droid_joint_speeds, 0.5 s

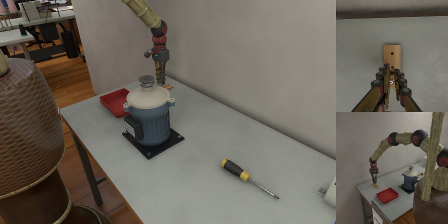R joints -22 65 24 48 0 44 8, 723 278 56, -1 0 -100, 24 -97 0, 8. Torso joints 377. Base. Camera 278 -806 623, 33 76 -55, 90 -43 -5

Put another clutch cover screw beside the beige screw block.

[0.00, 0.05, -0.01, -0.03, -0.01, -0.02, 0.01, 0.96, 0.000, 0.000, 0.000, 0.000]
